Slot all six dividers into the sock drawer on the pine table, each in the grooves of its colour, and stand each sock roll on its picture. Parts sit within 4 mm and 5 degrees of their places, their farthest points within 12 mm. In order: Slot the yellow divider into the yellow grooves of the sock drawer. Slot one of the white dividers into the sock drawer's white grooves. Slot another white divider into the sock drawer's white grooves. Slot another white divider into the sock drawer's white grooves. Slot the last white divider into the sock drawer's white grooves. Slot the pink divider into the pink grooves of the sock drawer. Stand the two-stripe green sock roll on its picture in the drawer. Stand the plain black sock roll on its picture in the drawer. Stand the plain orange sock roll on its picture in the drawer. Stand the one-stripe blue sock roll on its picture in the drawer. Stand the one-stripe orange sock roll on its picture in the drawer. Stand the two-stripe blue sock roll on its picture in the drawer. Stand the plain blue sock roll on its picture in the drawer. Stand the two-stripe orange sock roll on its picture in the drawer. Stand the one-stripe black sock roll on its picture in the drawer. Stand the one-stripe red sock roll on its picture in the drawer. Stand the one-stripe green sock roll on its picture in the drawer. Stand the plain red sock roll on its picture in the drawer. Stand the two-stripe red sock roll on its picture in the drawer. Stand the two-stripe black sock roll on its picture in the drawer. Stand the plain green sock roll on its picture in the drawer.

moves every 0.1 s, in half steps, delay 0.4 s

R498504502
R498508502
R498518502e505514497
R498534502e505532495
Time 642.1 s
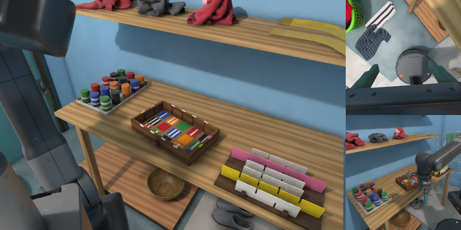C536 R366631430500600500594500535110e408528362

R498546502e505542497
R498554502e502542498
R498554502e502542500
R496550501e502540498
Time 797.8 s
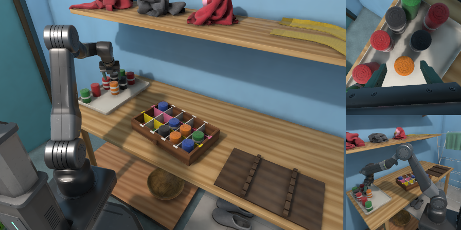C536 R408663565496594534599500511074e396568462

R500518500
R500536498
R500542498
R500536498
R500522500
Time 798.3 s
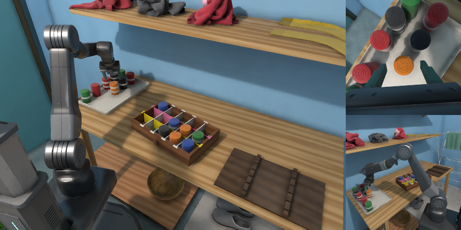C536 R408663565496594534599500511074e396568462

hold
hold
R500502498500500500462
hold
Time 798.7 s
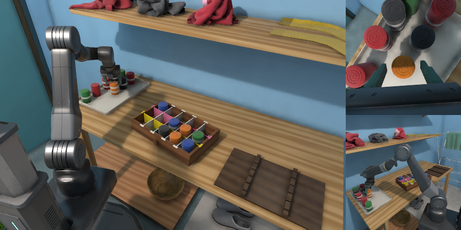C536 R408671565496594534599500511074e396570465

hold
hold
hold
hold
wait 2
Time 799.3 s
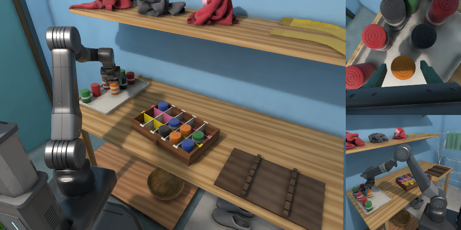C536 R408672565496594534599500511069e396571466

R500486498
R503470497
R518452486
R537440472
R557438456
R570448446
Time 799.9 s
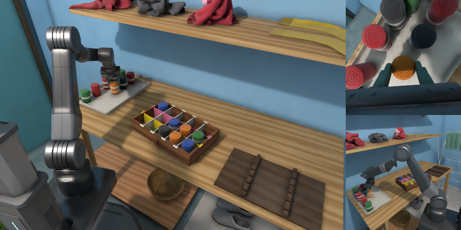C536 R408671565496594534599500511051e396570465

R575460439
R578466438
R580472436
R582478437
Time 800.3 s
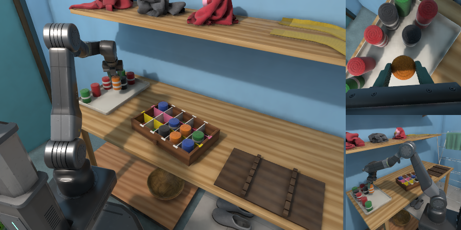C536 R416659559496594534599500511051e399565457

R582482437
R584486437
R585488435
R583492435
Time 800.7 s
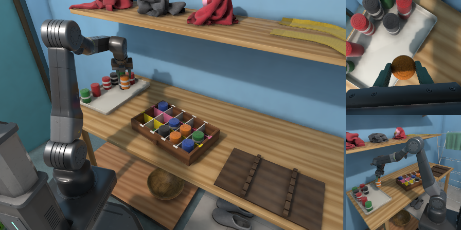C536 R432651546496594534599500511051e405560446

R583494435
R583498435
R585500435
R585502435
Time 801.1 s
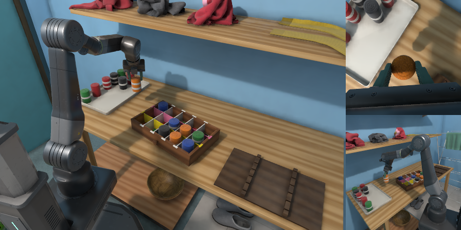C536 R451647532496594534599500512051e410557438

R585502435
R582502437
R582504437
R580506438
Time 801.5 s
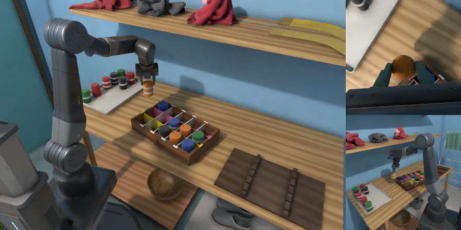C536 R471646516496594534599500512051e417556432

R570508446
R555510457
R535512471
R518512484
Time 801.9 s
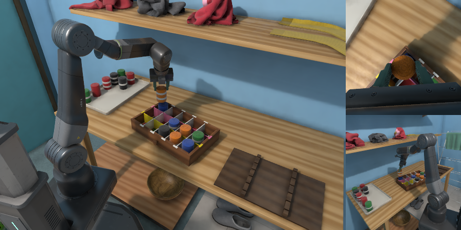C536 R487646504496594534599500512051e422557430

R505508495
R502504498
hold
hold
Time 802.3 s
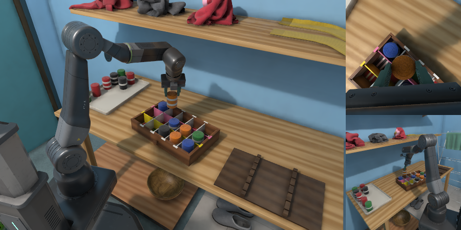C536 R500649494496594534599500511051e429559430

hold
hold
R498500502
R496500501
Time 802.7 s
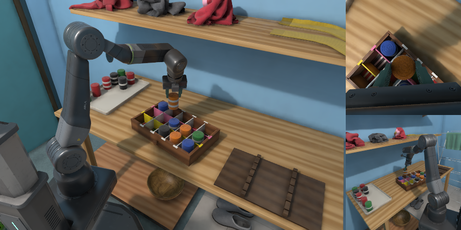C536 R501649493496594534599500511051e429559430

hold
R498502500
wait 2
R500518498
R500538498
R498564500
R498578500
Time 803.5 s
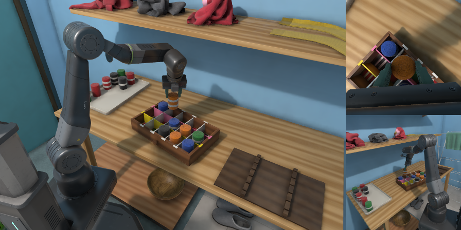C536 R500649494496594534599500511051e429559430

R500576500
R500562498
R498542498
R498524500500500500523
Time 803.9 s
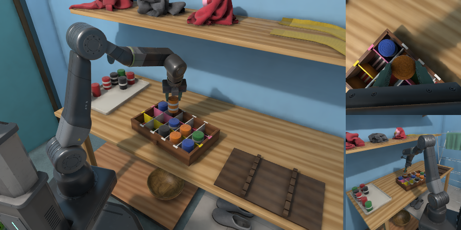C536 R500657494496594534599500511051e431560432

R498512500
hold
hold
hold
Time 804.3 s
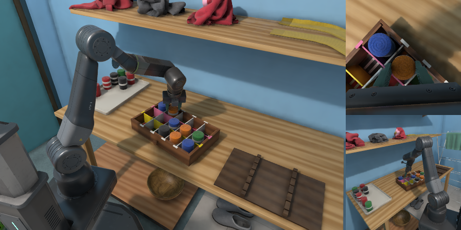C536 R501670494496594534599500511051e436563436

hold
R498486500
R495470503
R481456518
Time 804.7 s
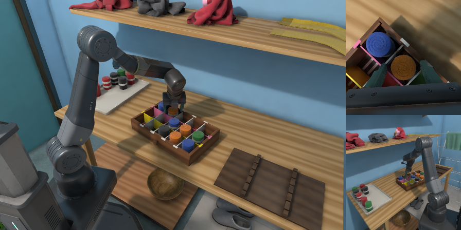C536 R501672494496594534599500511074e436563436

R465452537
R446462557
R433474571502500500500
R425488577
R425494577504500501500
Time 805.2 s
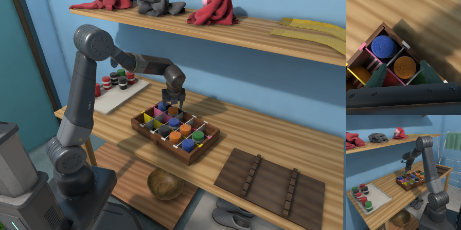C536 R498664496496594534599500511074e431561435

R427498578
R425500577504500501500
R425502577
R425502577504500501500
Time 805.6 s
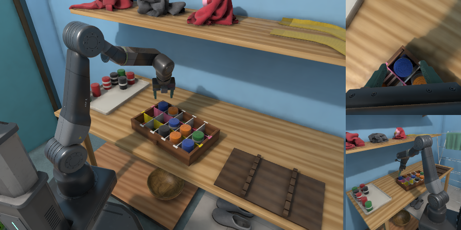C536 R486659510496594535599500511074e425560437

R427500578
R427500578504500501500
R427502578
R427502578504500501500
